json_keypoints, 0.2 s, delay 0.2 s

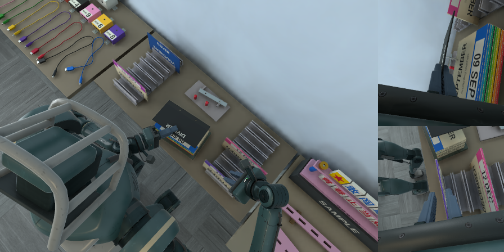R 365 -264 947, 0 50 -86, 100 0 0, 20. L 364 9 890, 93 -35 -13, -15 -2 -99, 2. Base. Camera 161 -211 1807, 26 20 -95, 69 -72 4
{"right": {"points": [364.9, -324.7, 1051.1, 344.8, -264.3, 947.4, 384.5, -264.3, 947.3]}, "left": {"points": [252.3, 51.1, 906.3, 361.8, 8.7, 879.4, 365.2, 9.2, 901.4]}, "base": [0.0, 0.0, 0.000]}

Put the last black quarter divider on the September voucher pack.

{"left": {"points": [251.9, 49.7, 884.2, 361.8, 7.6, 858.7, 364.7, 8.1, 878.4]}, "base": [0.0, 0.2, 0.000]}
